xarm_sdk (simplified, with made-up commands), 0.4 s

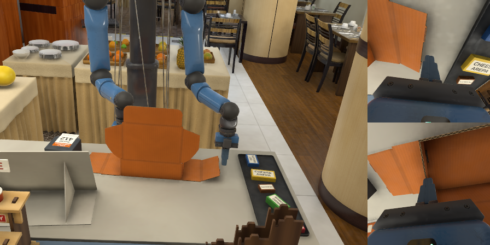R 430 -92 856, 6 -1 -100, 17 98 0, 0. L 510 329 838, 17 -3 -98, 17 98 0, 0. Base. Camera 1761 -68 1643, -89 15 -44, 14 99 6
right.set_servo_cartesian([430.2, -92.3, 856.0, -179.9, 3.4, 170.0])
right.set_gripper_position(0)
left.set_servo_cartesian([509.7, 328.8, 838.4, -179.8, 10.2, 170.0])
left.set_gripper_position(0)
base.move(0.0, 0.0, 0.0)

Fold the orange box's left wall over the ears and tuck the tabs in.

right.set_servo_cartesian([428.5, -92.8, 847.6, -179.9, 2.7, 170.0])
right.set_gripper_position(1)
left.set_servo_cartesian([514.7, 333.7, 803.0, -180.0, 15.9, 170.0])
base.move(0.0, 0.3, 0.0)
